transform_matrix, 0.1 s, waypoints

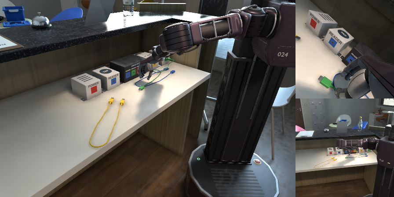R -59 -548 807, 9 -5 -99, -46 -89 0, 26, tips 12 20 104, 17 59 106, 3 59 105, -10 60 102, -23 61 92. Base. Camera 913 -531 1257, -86 0 -51, -2 100 4
matrix: 0.882 -0.461 0.092 -0.059 -0.459 -0.887 -0.051 -0.548 0.105 0.003 -0.994 0.807; gripper: 0.026; thumb: 0.012 0.020 0.104; index: 0.017 0.059 0.106; middle: 0.003 0.059 0.105; ring: -0.010 0.060 0.102; little: -0.023 0.061 0.092
base: 0.000 0.000 0.000

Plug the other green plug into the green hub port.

matrix: 0.880 -0.466 0.093 -0.034 -0.463 -0.885 -0.052 -0.559 0.106 0.003 -0.994 0.780; gripper: 0.028; thumb: 0.012 0.019 0.105; middle: 0.003 0.058 0.105; ring: -0.010 0.059 0.102
base: 0.000 0.000 0.001
